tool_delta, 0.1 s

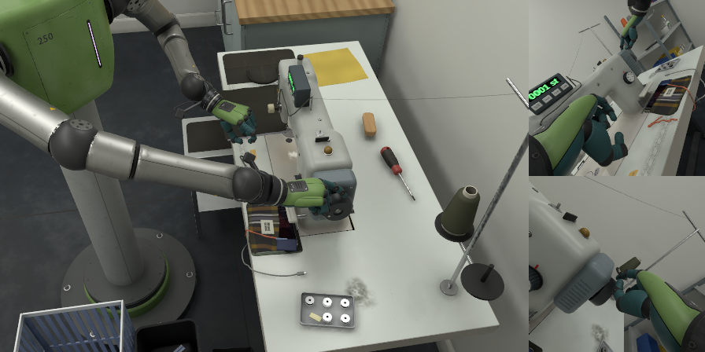R 138 924 733, 43 90 -1, 88 -42 24, 0, tips 32 78 95, 29 110 121, 6 40 64, -10 37 59, -22 37 55. L -40 1019 1050, 44 86 -26, -73 51 46, 12, tips 18 -28 107, 18 -66 108, 6 -44 74, -10 -40 66, -22 -39 59. Camera 1127, 1 74 67, 100 -1 0

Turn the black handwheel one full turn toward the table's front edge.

R502494505513504501500t500500500i500500500m500500499r500500500l500500500 L500500500500500500500t500501501m500500499r500500500l500500500
